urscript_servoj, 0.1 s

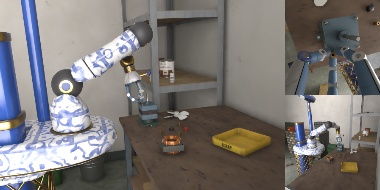R joints 2 59 80 109 -73 86 -131, 390 285 119, 21 -21 -95, -63 -78 3, 9, tips 0 -12 146, 12 6 147, -10 7 145. Torso joints 513. Base. Camera 118 -959 420, 22 95 -21, 97 -24 -5
servoj([0.0435, 1.0284, 1.3940, 1.8941, -1.2659, 1.5073, -2.2795])
rq_move(239)
set_thumb([0.000, -0.012, 0.146])
set_index([0.012, 0.006, 0.147])
set_middle([-0.010, 0.007, 0.145])
set_torso([0.513])
set_base([0.000, 0.000, 0.0000])

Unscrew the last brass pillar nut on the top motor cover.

servoj([0.0397, 1.0252, 1.3896, 1.8959, -1.2691, 1.5066, -2.2662])
rq_move(237)
set_thumb([0.000, -0.013, 0.145])
set_index([0.013, 0.006, 0.147])
set_middle([-0.011, 0.007, 0.145])
set_base([0.000, 0.000, 0.0001])
